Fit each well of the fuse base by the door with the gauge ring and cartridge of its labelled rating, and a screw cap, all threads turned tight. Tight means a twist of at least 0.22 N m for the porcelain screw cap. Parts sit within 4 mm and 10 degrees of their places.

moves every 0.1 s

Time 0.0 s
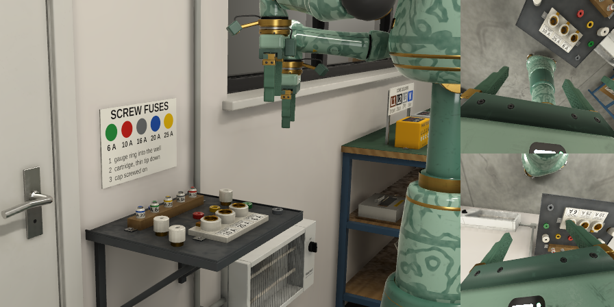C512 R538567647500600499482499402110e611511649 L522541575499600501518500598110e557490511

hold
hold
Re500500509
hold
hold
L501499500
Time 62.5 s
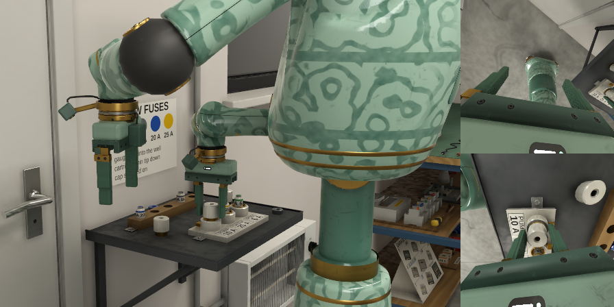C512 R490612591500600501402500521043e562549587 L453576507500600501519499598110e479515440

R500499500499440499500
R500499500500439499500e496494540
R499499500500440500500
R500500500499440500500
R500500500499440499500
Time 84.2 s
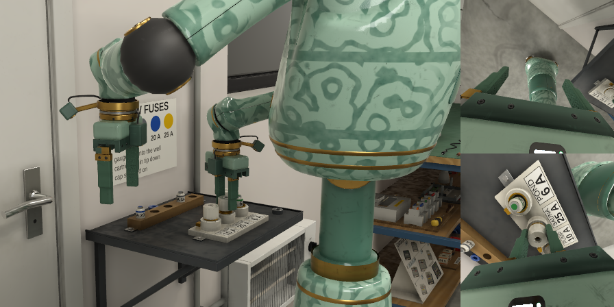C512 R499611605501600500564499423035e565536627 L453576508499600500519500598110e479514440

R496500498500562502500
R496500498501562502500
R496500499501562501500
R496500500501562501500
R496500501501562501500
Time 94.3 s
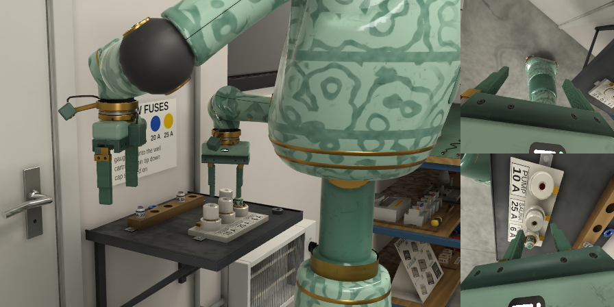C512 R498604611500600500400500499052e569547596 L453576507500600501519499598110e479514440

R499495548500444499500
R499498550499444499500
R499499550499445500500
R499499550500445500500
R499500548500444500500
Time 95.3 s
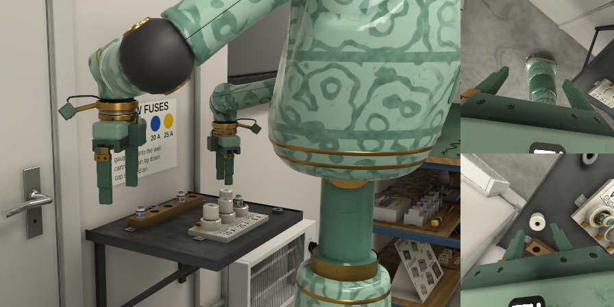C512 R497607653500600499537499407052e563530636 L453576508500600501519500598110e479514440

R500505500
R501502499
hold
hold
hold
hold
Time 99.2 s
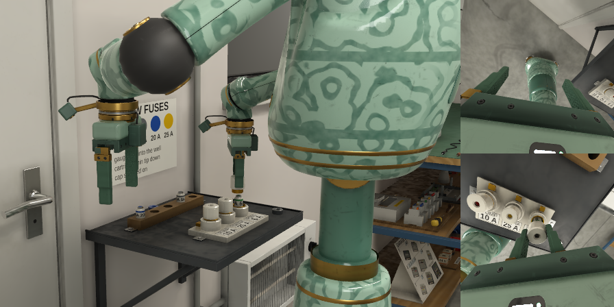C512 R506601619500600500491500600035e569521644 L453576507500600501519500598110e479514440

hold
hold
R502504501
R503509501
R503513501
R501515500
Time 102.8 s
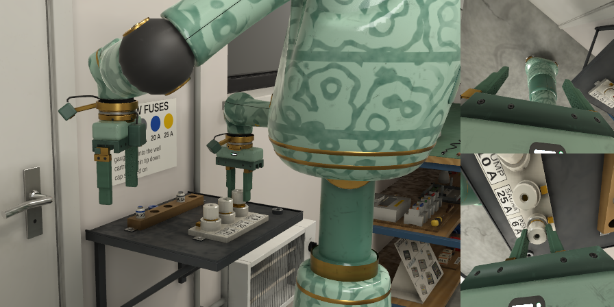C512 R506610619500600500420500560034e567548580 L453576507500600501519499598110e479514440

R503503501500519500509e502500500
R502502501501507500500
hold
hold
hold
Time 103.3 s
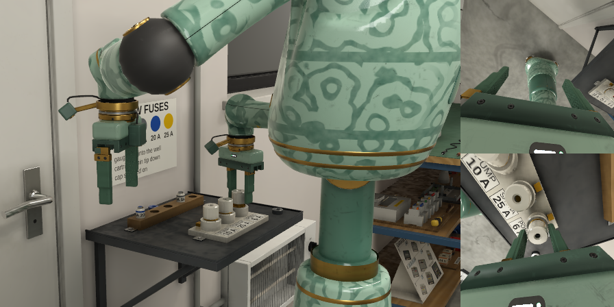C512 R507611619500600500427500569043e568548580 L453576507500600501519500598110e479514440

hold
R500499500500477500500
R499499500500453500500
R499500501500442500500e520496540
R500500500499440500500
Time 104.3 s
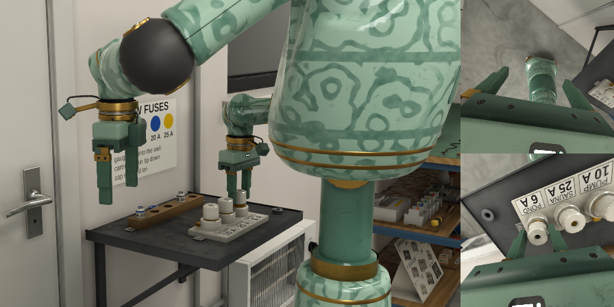C512 R507611619500600501448501415043e578542611 L453576507500600501519500598110e479514440

R500500499499439499500
R499499500500439499500
R499499500500440500500
R500499499499440500500
R499499500499439499500
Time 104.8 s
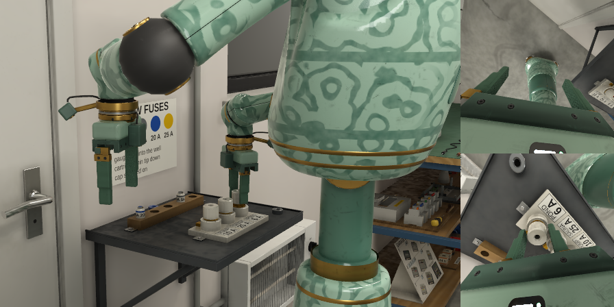C512 R507611619500600500554500416043e575534628 L453576507500600501519500598110e479514440

R499500500500439499500e492487519
R499500500500439500500
R500499499500439500500
R500499500500439500500
R500500500500439500500e492490512
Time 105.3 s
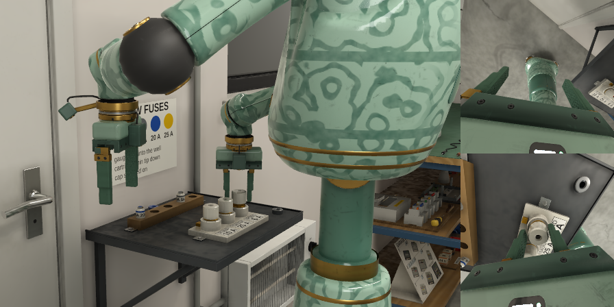C512 R506611619500600500599500513043e570527638 L453576507500600501519500598110e479514440

R500500499500439500500
R500499499500439499500
R499499500500439499500
R499500500500440500500e493493508
R500500500500441500500
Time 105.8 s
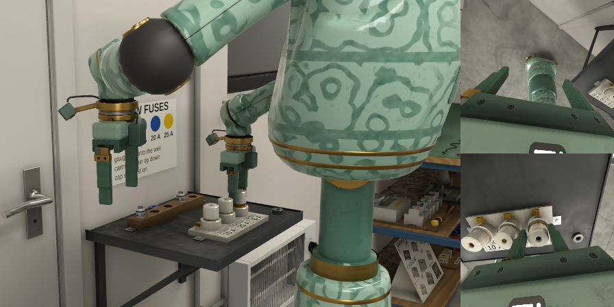C512 R506611619500600500533500594043e565522643 L453576508500600501519500598110e479514440

R500499499500452500500
R500499500500466500481
R500500499500482500500
hold
hold
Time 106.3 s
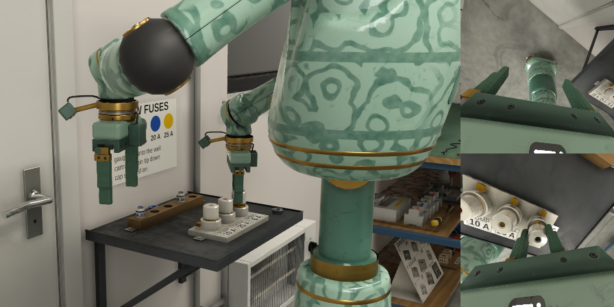C512 R506611619500600500490499600034e563520645 L453576508500600501519500598110e479515440

R501500499500504500500
R501500499499523500500
R501500499499545500500e507507493
R501500499499557500500
R501500498499561500500
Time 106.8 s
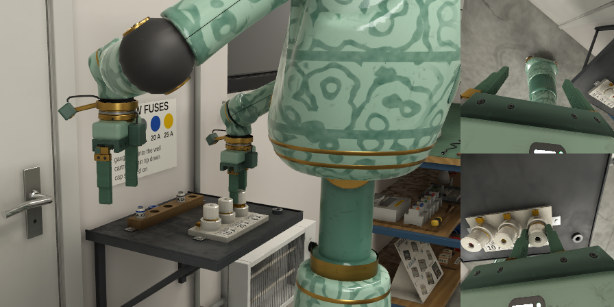C512 R506611619500600500552500585034e566522643 L453576508500600500519500598110e479514440

R500500498500562500500
R500500497500562501500e510512488
R500500497500562501500
R499500496499563501500
R498500496499563501500
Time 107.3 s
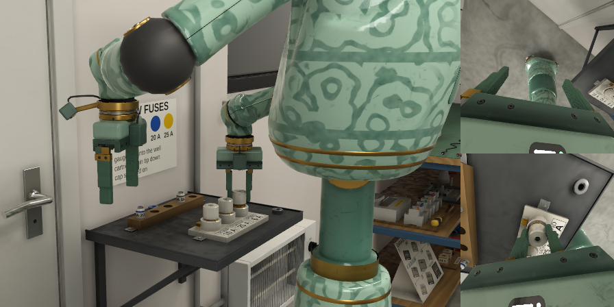C512 R507611620501600501599499490034e570527638 L453576508500600500519500598110e479515440

R498500496500562501500e509514481
R497500496500562502500e510516478
R496500496500562502500e509516477
R496500497500562502500
R496500498500563502500
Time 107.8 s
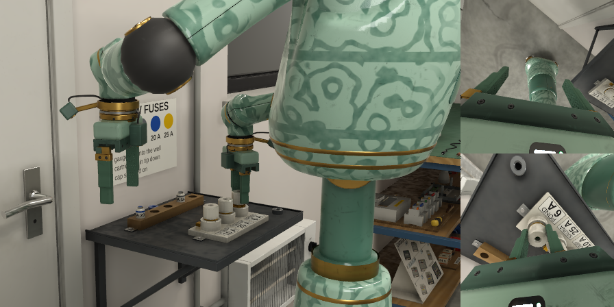C512 R507611619501600500545499411034e575534628 L453576508499600500519500598110e479514440

R495500498500563502500
R495500499501562502500
R495500500501562502500e503517465
R495500501501562502500
R496500501502562502500
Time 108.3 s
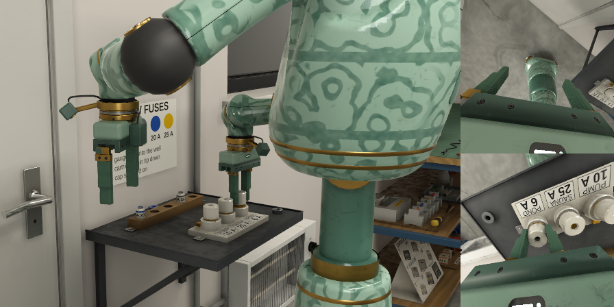C512 R507611618501600499430500428034e577542612 L453576507499600501519500598110e479515440

R496501502502563501500
R497501502502562501500
R498501503502562501500
R499501503502562500500
R500501503502560500500
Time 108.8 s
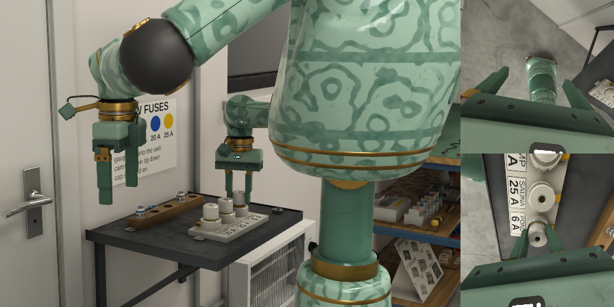C512 R506611618500600499405500532034e572548590 L453576507500600501519500598110e479514440

R501501503502549499500e485502470
R502501502502535499510
R502501502501519499509
hold
hold
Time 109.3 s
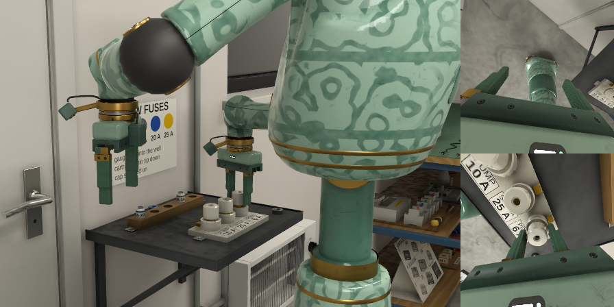C512 R506612619500600499427500569043e567548581 L453576508500600501519500598110e479514440

hold
hold
hold
R500499500500477500500
R500499501500454500500e518498531
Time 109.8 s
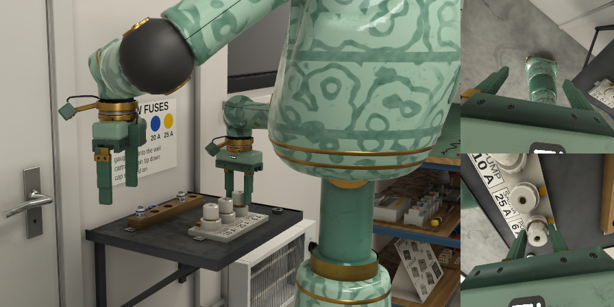C512 R506611618500600500414500551043e568548582 L453576507500600501519499598110e479514440

R500500501500443500500
R500500500500441500500
R500500500500440500500
R500499500499440500500
R500499500499440499500
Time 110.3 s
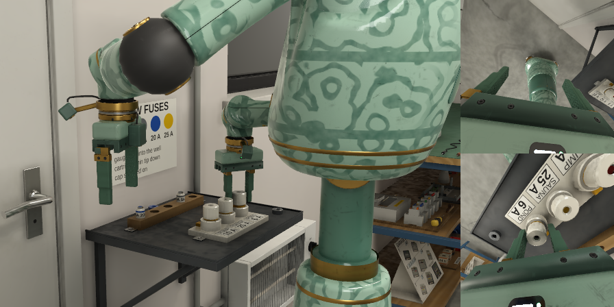C512 R506611619500600500415500447043e576545603 L453576507500600501519499598110e479514440

R500500500499440499500
R500500500500440500500
R499499500500440500500
R499499500499440500500
R500500500499440499500
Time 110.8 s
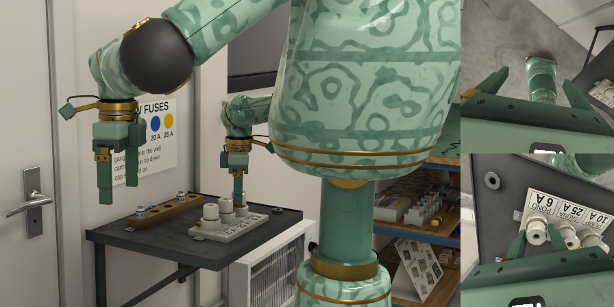C512 R506612619500600500510500400043e576538622 L453576507500600501519500598110e479514440

R500500500500440499500
R500499500500440500500
R500499500500440500500
R500499500500440500500e493488517
R499499500500440499500
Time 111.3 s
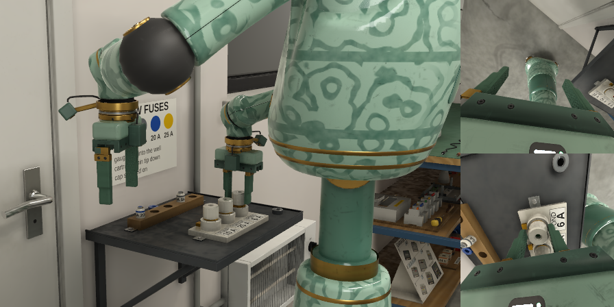C512 R506611619500600501593500464043e572530634 L453576507500600501519500598110e479514440

R500500500500440499500
R500500500500440500500
R500499500499440500500e493490511
R500499499500440499500
R500500499500440499500
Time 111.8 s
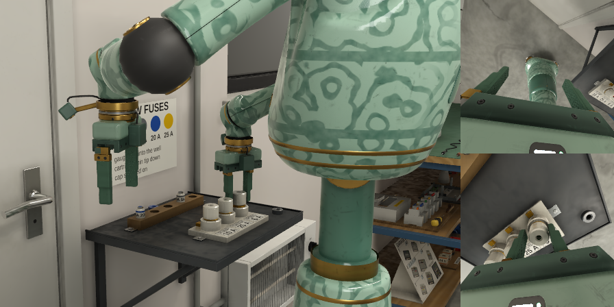C512 R506612618500600501574499567043e567524641 L453576508500600501519500598110e479514440

R500499500500439500500
R500499500500440500500
R500499500500440500500
R500500500500442500500e494495505
R500500500500453500500
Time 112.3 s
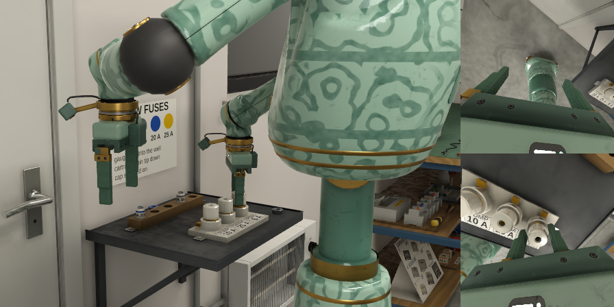C512 R506612619500600500476499597043e563520645 L453576508500600501519500598110e479514440

R500500499500467499481
R501499500500482499500
hold
hold
R501500500500504500500
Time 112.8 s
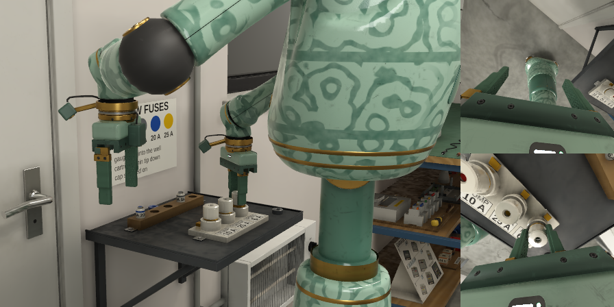C512 R506611618500600500455500589035e562519646 L453576507500600501519500598110e479514440

R501500500500523500500
R501500500499544500500
R501500500499556501500
R501500499500560501500e510509492
R501500499500560501500
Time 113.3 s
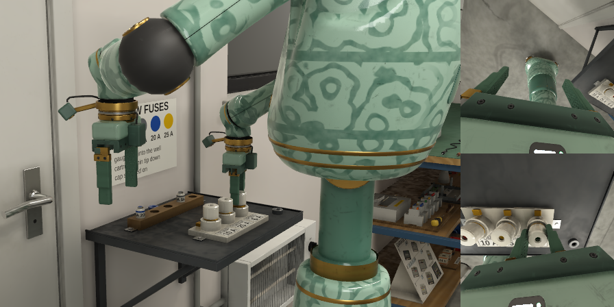C512 R506612619500600500539500592035e564521644 L453576508500600500519500598110e479514440

R501500498500560501500
R501500497500561501500
R500500497500561501500e510511488
R500500496499560501500
R499500496499560501500
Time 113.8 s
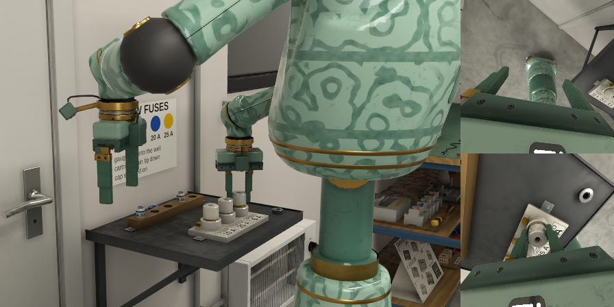C512 R507612620501600500600499507035e569526639 L453576508500600500519500598110e479514440

R498500495500560501500
R498500495500561501500e510515481
R497500496500561502500e510516479
R496500496500561502500e509515478
R495500497500560502500e507515477
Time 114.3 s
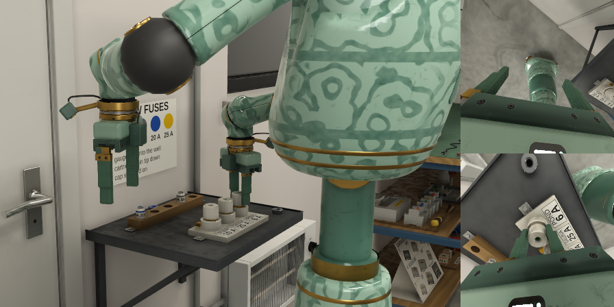C512 R508612619502600500550499414035e574533630 L453576508499600501519500598110e479514440

R495500497500560502500e507515474
R495500498500560502500e506516472
R494500499501561502500
R494500500501561502500
R495500501501561502500
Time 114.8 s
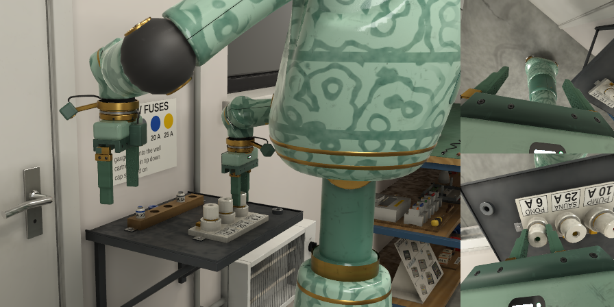C512 R507612618501600499445500416035e577541616 L453576507499600501519500598110e479515440

R495500502502560502500
R496500502502558501500
R497500503502550501500
R498500502501540501500
R499500502501527501500
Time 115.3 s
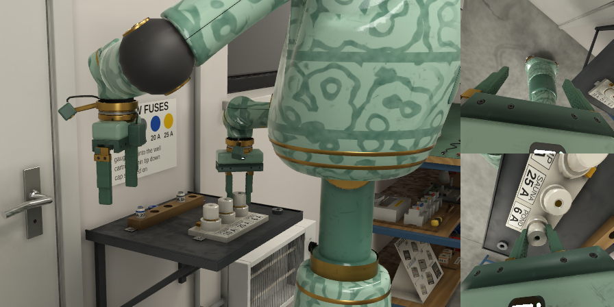C512 R506612618500600499401500488035e575546599 L453576507500600501519500598110e479514440

R499500501501517500500
hold
R500500500500504500500
R500500500500503500500
hold
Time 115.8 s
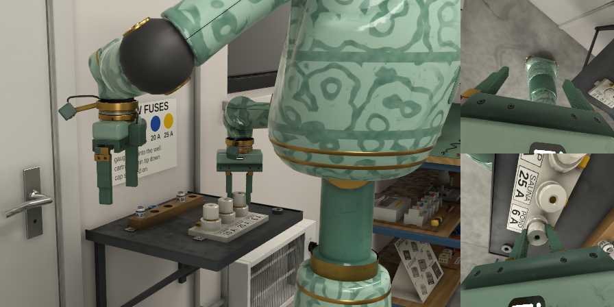C512 R506612619500600500400500497035e574547596 L453576507500600501519500598110e479514440

R500500500500504500500
R500500500500515500500
R500500500500528500500
R500500500500534500500
R500500498500535500500
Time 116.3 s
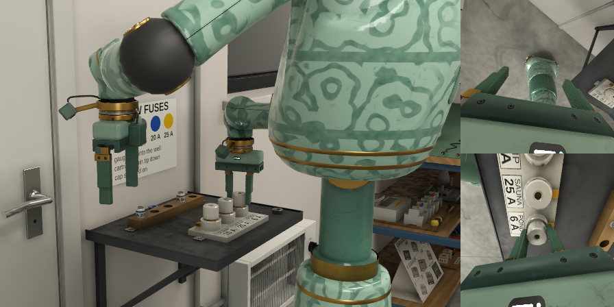C512 R506612619500600500406500534036e572548590 L453576508500600501519500598110e479514440

R500500499501531500500e492501482
R500500500501525500500
R501500501500518500500
R501500500500511500500
R501500500500506500500
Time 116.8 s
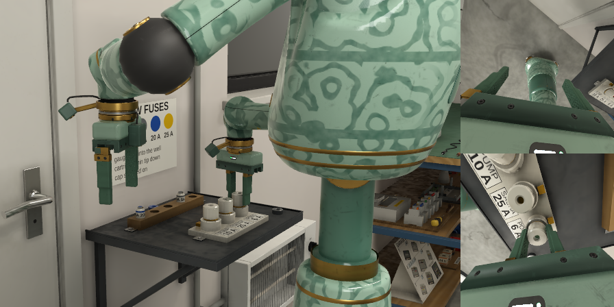C512 R506612619500600500422500562035e569548583 L453576508500600501519500598110e479514440

hold
hold
hold
R500500500500501500510
R500500500500501500509
hold
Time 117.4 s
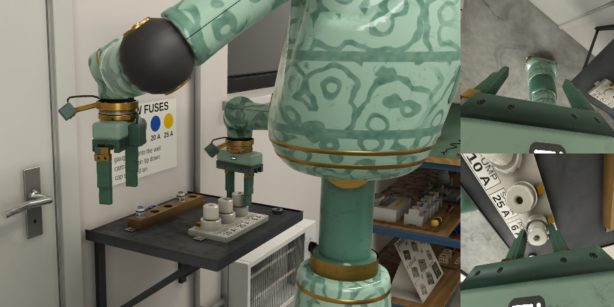C512 R506612619500600500422500563044e568548583 L453576507500600501519500598110e479514440

hold
R500495500500500500507
R500486500
R500475499500492500540
R501466499500478500540
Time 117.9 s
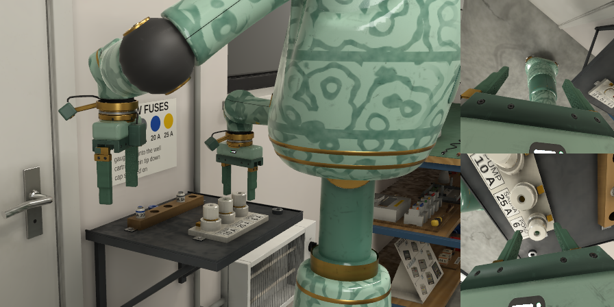C512 R506606619500600500420500560080e568548581 L453576507500600501519500598110e479514440

R504460498500468500530e507500505
R510456495500465500500e510500504
R515458492500464499500e511499500
R517464490500464499500e511498498
R515473491499464499500e511498501
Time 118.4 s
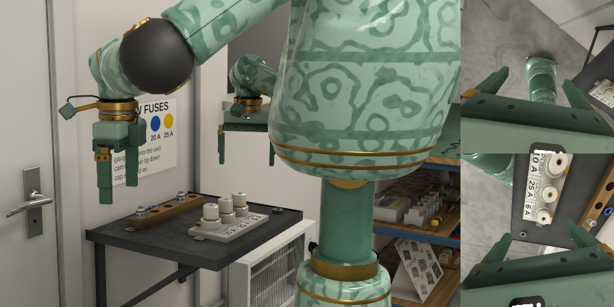C512 R511585616499600501400499503110e574548582 L453576507500600501519500598110e479514440

R512481493499464499500e511498507
R508488496500472499500e508498508
R503495499500486499500e503499505
R501499499
hold
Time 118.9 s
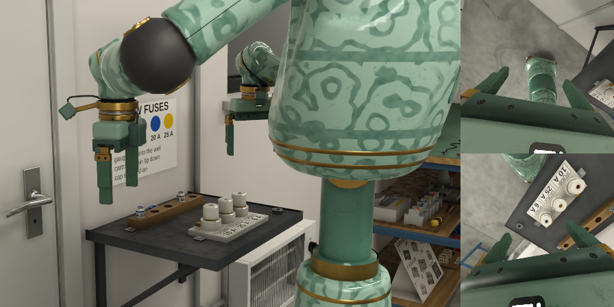C512 R515580614500600500407500464110e577547584 L453576508500600501519500598110e479514440

hold
hold
hold
hold
R500500500
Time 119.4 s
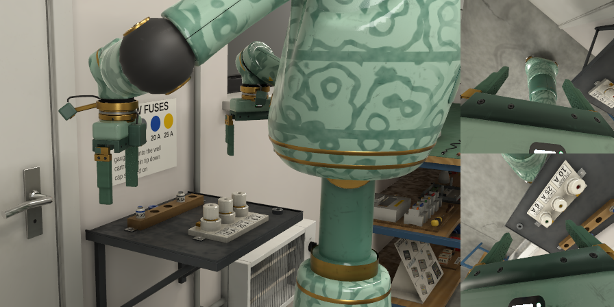C512 R515580614500600500406500465110e577547584 L453576508500600501519500598110e479514440

hold
hold
hold
hold
hold
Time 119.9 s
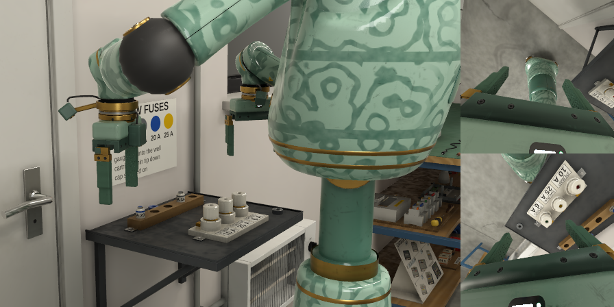C512 R515580614500600500406500465110e577547584 L453576507500600501519500598110e479514440

done
